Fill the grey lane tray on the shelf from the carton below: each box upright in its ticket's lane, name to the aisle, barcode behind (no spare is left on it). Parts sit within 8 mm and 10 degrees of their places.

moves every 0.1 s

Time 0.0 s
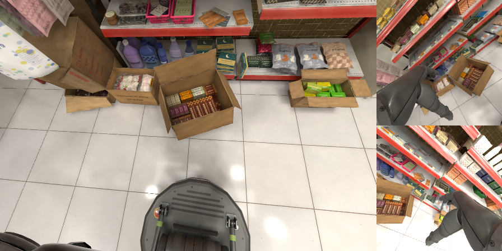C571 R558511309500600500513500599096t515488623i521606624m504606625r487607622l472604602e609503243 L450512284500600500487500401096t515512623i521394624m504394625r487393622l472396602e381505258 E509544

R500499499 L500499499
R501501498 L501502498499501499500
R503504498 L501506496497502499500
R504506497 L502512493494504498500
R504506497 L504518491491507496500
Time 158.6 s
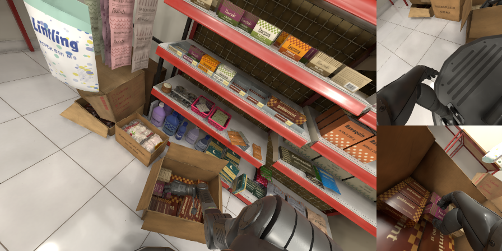C544 R547725315472595512405471514023t516529623i524567625m506568625r490542556l478542551e573630261 L484690193534593484544469416096t515512623i521394624m504394625r487393622l472396602e503603115 E452529

R499467499
R499468499
R500475500
R500484501
R500492501
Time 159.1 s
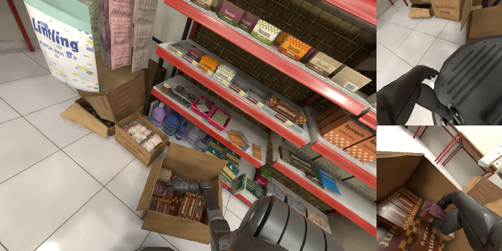C544 R547713315472595512405471514023t516529623i524567625m506568625r490542556l478542551e577630248 L484690193534593484544469416096t515512623i521394624m504394625r487393622l472396602e503603115 E452529

hold
hold
hold
R499493500500501500500
R499485501500503500500
R499474505499506500500
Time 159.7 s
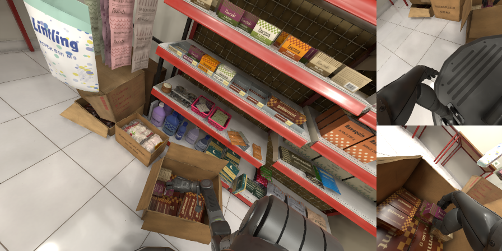C544 R547710315472595513406470515023t516529623i524567625m506568625r490542556l478542551e578630246 L484690193534593484544469416096t515512623i521394624m504394625r487393622l472396602e503603115 E452529

R498464509497509500500
R496456514497511499500e521490485
R495451517497513499500e534484489
R494448520498514500500e542479496
R492448520498515500500e535481500
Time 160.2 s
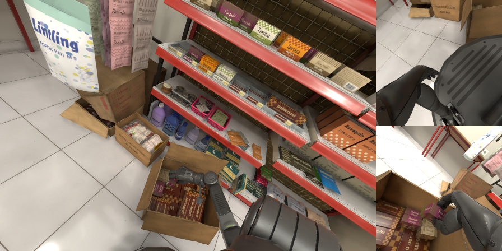C544 R545688323476596513410473535023t516529623i524567625m506568625r490542556l478542551e590624239 L484690193534593484544469416096t515512623i521394624m504394625r487393622l472396602e503604115 E452529

R492448519498515499500e521488500
R492448519498515499500e507496499
R493448519499516499500e499501501
R493450519499516498500e493505504
R493450518498517498500e487509509
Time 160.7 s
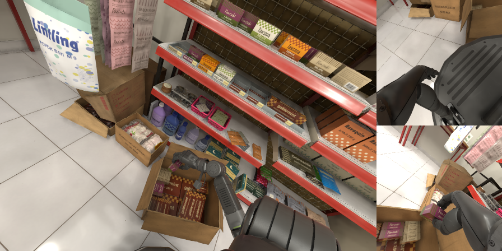C544 R542662333483597516423477559023t516529624i524567625m506568625r490542556l478542551e595621240 L484690193534593484544469415096t515512623i521394624m504394625r487393622l472396602e503603115 E452529

R492448519497518498500e483511516
R492448520496519498500e481512525
R492447521496519498500e480512535
R493453518496517499500e481509539
R494458516497515499500
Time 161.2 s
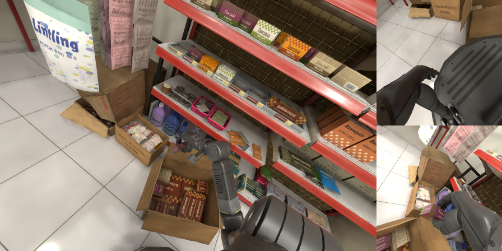C544 R538637343491599514445483582023t516529623i524567625m506568625r490542556l478542551e585627254 L484690193534593484544469416096t515512623i521394624m504394625r487393622l472396602e503603115 E452529

R496469511498510499500
R497480506499506499500
R499491502
hold
R500499500
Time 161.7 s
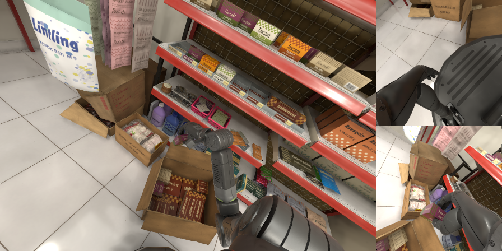C544 R537628346494599513454486587023t516529623i524567625m506568625r490542556l478542551e583627263 L484690193534593484544469416096t515512623i521394624m504394625r487393622l472396602e503603115 E452529

R499498500500500500500
hold
R500499499
B505505500
Rt503538482i497479493 B514513500
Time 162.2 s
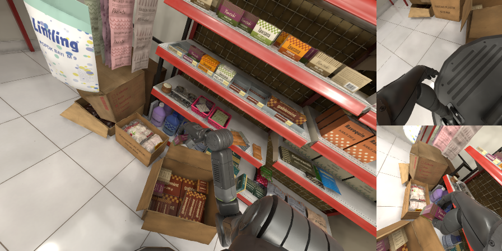C544 R537628346493599513454486588023t516529624i524567625m506568625r490542556l478542551e582627263 L483690193534593484544470416096t515512623i521394624m504394625r487393622l472396602e502604115 E452529

B524523501
B532532501
B539539501
B544544501
B546546501
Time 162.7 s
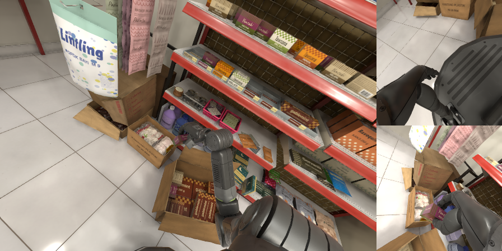C544 R537628346493599513454486587023t515530623i523568625m506568625r490542556l478542551e582627263 L484690193534593484544470415096t515512623i521394624m504394625r487393622l472396602e503604115 E452529

B545546501
B543543501
B538538501
B532532500
B524524500
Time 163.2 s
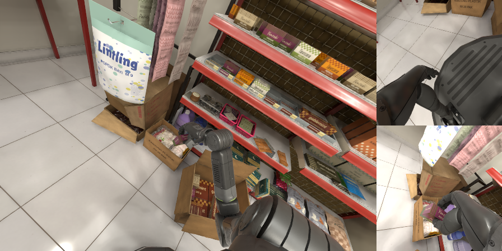C544 R537628346494599513454486588023t515530623i523568625m506568625r490542556l478542551e581627263 L484690193534593484544469416096t515512623i521394624m504394625r487393622l472396602e502603115 E452529

B514514500
B508505500
B513499498
B528496495
B543495492
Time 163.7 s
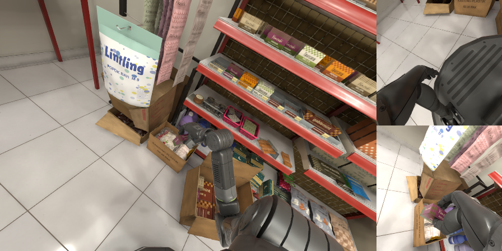C544 R536628347493599513454485587023t515530623i523568625m506568625r490542556l478542551e581628264 L483690194533593485544470415096t515512623i521394624m504394625r487393622l472396602e502604116 E452529

B552495491
B553495491
B546495492
B532496494
B515498497
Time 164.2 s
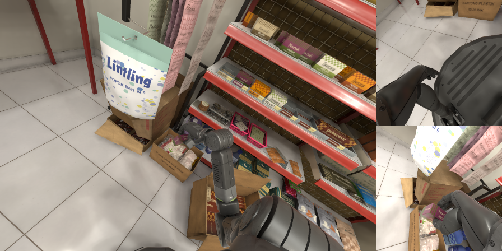C544 R538628346494599513454486588023t515530623i523568625m506568625r490542556l478542551e583627262 L484690192534593484544469416096t515512623i521394624m504394625r487393622l472396602e504603114 E452529

hold
hold
hold
hold
hold
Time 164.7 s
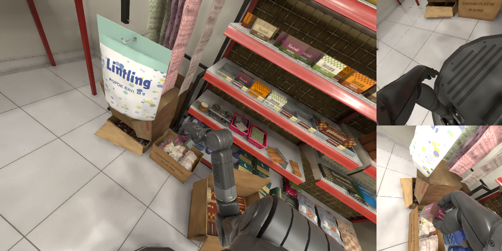C544 R537628346494599513454486587023t515530623i523568625m506568625r490542556l478542551e582627263 L484690193534593484544469416096t515512623i521394624m504394625r487393622l472396602e503604115 E452529

hold
hold
R503494502501501500500
R507488506502503499500
R513476513503507498500
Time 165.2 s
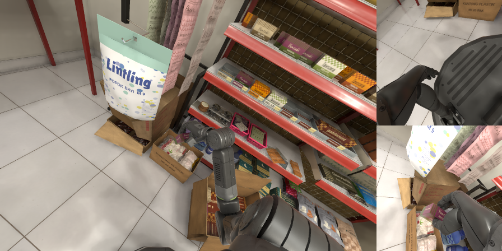C544 R539625348495599514456485589023t515530623i523568625m506568625r490542556l478542551e583627264 L484690193534593484544469416096t515512623i521394624m504394625r487393622l472396602e503603115 E452529

R519466519505511497500
R526456526506515497500
R530451529508517496500
R532447532509519496500
R532447532508520496500
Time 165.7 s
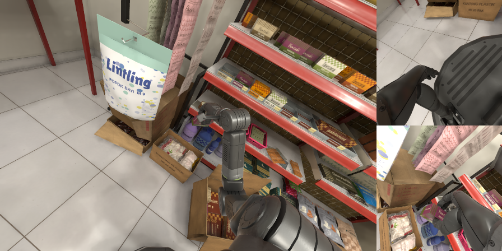C544 R552604361505597525479476595023t515530623i523568625m506568625r490542556l478542551e584620282 L484690193534593484544469416096t515512623i521394624m504394625r487393622l472396602e503603115 E452529

R532446532508521496500
R532446532509521496500
R532446531509521496500
R532446530509521496500
R532445530510521495500
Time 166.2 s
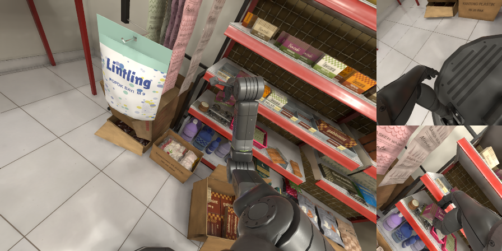C544 R571574380524591534516461591023t515530623i523568625m506568625r490542556l478542551e587603303 L484690193534593484544469416096t515512623i521394624m504394625r487393622l472396602e503603115 E452529

R530447530509520494500
R527454529508518495500
R523464526507515495500
R516476520505510496500
R509486514504505498500
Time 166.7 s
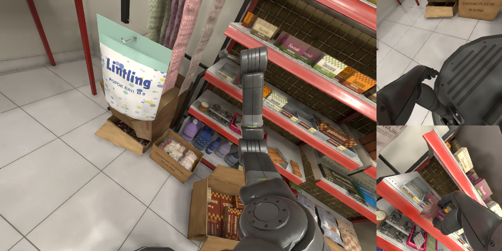C544 R584556394541584535535450579023t515530623i523568625m506568625r490542556l478542551e590585315 L484690193534593484544469416096t515512623i521394624m504394625r487393622l472396602e503603115 E452529

R503494507
R501497502
hold
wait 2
Rt503538482
R499498498
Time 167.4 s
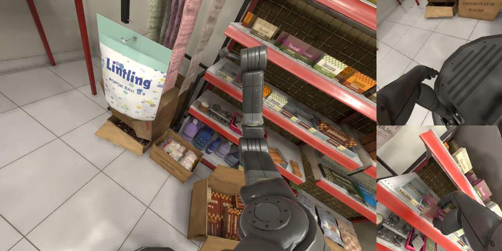C544 R585555395541584536535449578023t515530623i523568625m506568625r490542556l478542551e590584315 L484690193534593484544469416096t515512623i521394624m504394625r487393622l472396602e503603115 E452529

R499498497
hold
hold
hold
R505499508499502501500
R510499517499502502500
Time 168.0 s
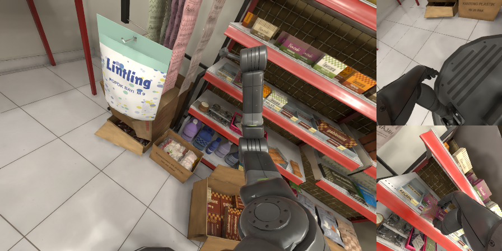C544 R585555396541584536536449578023t515530623i523567625m506568625r490542556l478542551e589583316 L484690193534593484544469416096t515512623i521394624m504394625r487393622l472396602e503603115 E452529

R513499521
R513500521500501500500
R512500521
R512499520
R510499517
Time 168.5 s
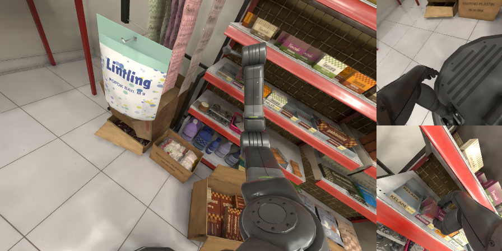C544 R591556406541585534538451578023t515530623i523567625m506568625r490542556l478542551e588579318 L484690193534593484544469416096t515512623i521394624m504394625r487393622l472396602e503603115 E452529

R509499514500500501500
R505502509497500502500
R502505505495500503500
R498504503496500502500
R496502503498500502500
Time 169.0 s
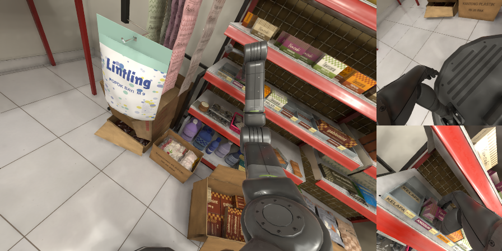C544 R593559412538588529540456581023t515530623i523567625m506568625r490542556l478542551e586575320 L484690193534593484544469416096t515512623i521394624m504394625r487393622l472396602e503603115 E452529

R499502503499500505500
R504504503499500508500
R508504504499500508500
R509503507499500507500
R510501509501500504500
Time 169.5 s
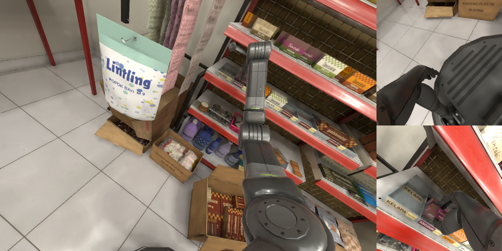C544 R595561415529592527544463581023t514530623i522567625m506568625r490542556l478542551e585574322 L484690193534593484544469416096t515512623i521394624m504394625r487393622l472396602e503603115 E452529

R510500511503500501500
R508499509
R505499507502500499500
R502498503
hold
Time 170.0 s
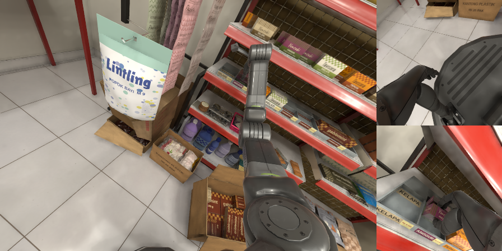C544 R599562420527592529545461580023t514530623i523567625m506568625r490542556l478542551e584573322 L484690193534593484544469416096t515512623i521394624m504394625r487393622l472396602e503603115 E452529

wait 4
R501497499
hold
hold
hold
R499499497
R498500496t503530488i499484495m500485494
Rt501511497i500495499m500495498
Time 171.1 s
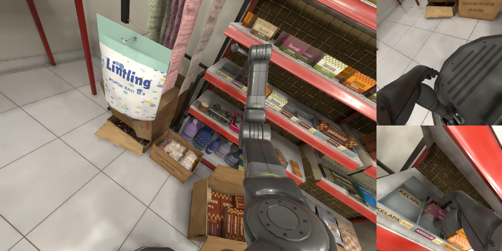C544 R599562420528592529545461580023t514530623i523567625m506568625r490542556l478542551e585573322 L484690193534593484544469416096t515512623i521394624m504394625r487393622l472396602e503603115 E452529

Rt500499500i500501500m500501500
Rt500499500
R501498499501500500500t500501500
Rt500501500i499500500
R501499500502500499500t500498500i499504500m500503500
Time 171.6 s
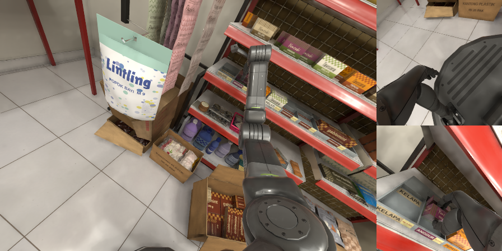C544 R599563419528591530545460580028t514527624i523569625m506570625r490542556l478542551e585574322 L484690193534593484544469416096t515512623i521394624m504394625r487393622l472396602e503603115 E452529

R500497500503500498500t500493500i500507500m500506500r500498503l500499501
R500496500503500498500t501494500i501504500m500505500r501497503l501497503
R500494499504500498500t501493500i501504500m500505500r500499506l501498505
R501494500505500498500i501502500r500500504l501499503
R501494500505500497500t500496500i501504500m500504500r500500503l500500502
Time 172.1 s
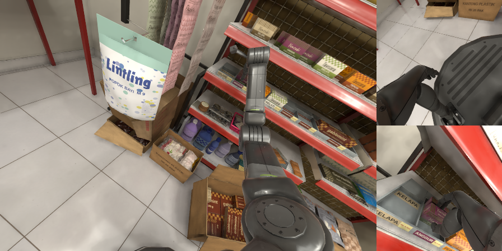C544 R599561420531588536543454577043t515519624i523576625m506577626r490541561l479539555e586575321 L484690193534593484544469416096t515512623i521394624m504394625r487393622l472396602e503603115 E452529

R500494500504500497500r500500502l500501503
R500494500504500497500t500496500i500505500m500503500r500500502l500500503
R500495500504500498500i500503500m500501500r500500502
R500496499i500501500r500500502l500500502
R500497498r500500502
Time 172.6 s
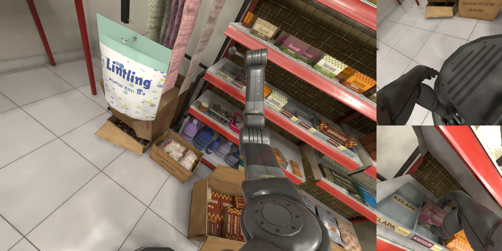C544 R599559421534585541541447574051t515514624i524580625m506580626r490540564l478539558e587577320 L484690193534593484544469416096t515512623i521394624m504394625r487393622l472396602e503603115 E452529

R498496492l501500501e505501497
R494495485
R490495478
R487496474
R488497478
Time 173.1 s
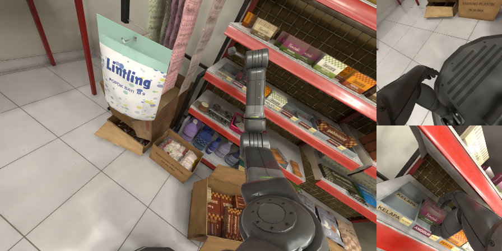C544 R596558413534584542541447574051t515514624i524580625m506580626r490540566l479539559e589580317 L484690193534593484544469416096t515512623i521394624m504394625r487393622l472396602e503603115 E452529

R492498485
R496499492
hold
hold
hold
R497499494499498500500
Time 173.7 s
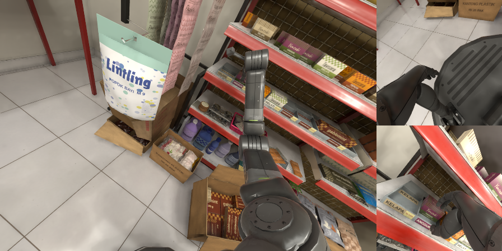C544 R593558409534585541541447574051t515514624i524580625m506580626r490540566l479539559e589582316 L484690193534593484544469416096t515512623i521394624m504394625r487393622l472396602e503603115 E452529

R493501488498496501500
R486508479496492501500
R480517472494488502500
R473529466492485503500
R469537463491483503500
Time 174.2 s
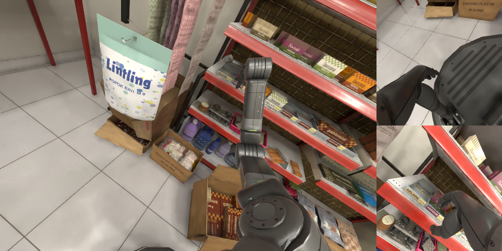C544 R585565399525588539530454584051t515514624i524580625m506580626r490540566l479539559e589592312 L484690193534593484544469416096t515512623i521394624m504394625r487393622l472396602e503603115 E452529

R467543461491482503500
R467544461492483503500
R466544461492483503500
R466544461492482502500e496532466
R466544461493481502500e498530463
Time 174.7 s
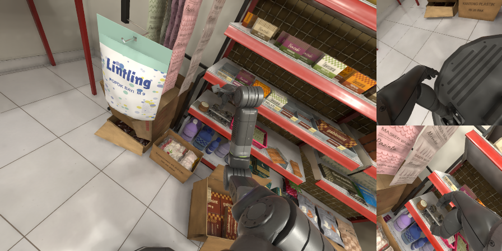C544 R567588379510594532503467594051t515514624i524580625m506580626r490540566l479539559e586611296 L484690193534593484544469416096t515512623i521394624m504394625r487393622l472396602e503603115 E452529

R466544460493481502500e497528461
R466544461493481502500
R466544461492480502500
R466544462492480502500
R466543463492482501500
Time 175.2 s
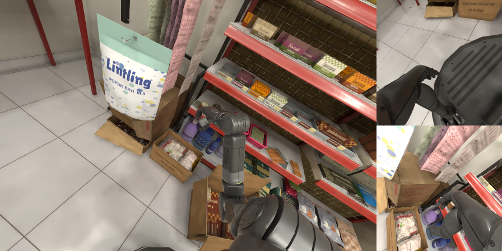C544 R550612358498598522471479593051t515514624i524580625m506580626r490540566l479539559e584623276 L484690193534593484544469416096t515512623i521394624m504394625r487393622l472396602e503603115 E452529

R470537468493485501500
R475530473495488501500
R483521481497492501500
R489513488498496501500
R495505494
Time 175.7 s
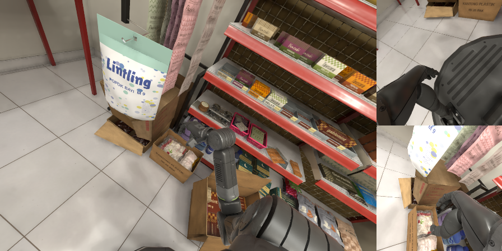C544 R538626346494599513454486588051t515514624i524580625m506580626r490540566l479539559e584626264 L484690193534593484544469416096t515512623i521394624m504394625r487393622l472396602e503603115 E452529

hold
hold
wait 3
R499499500
R499500501
hold
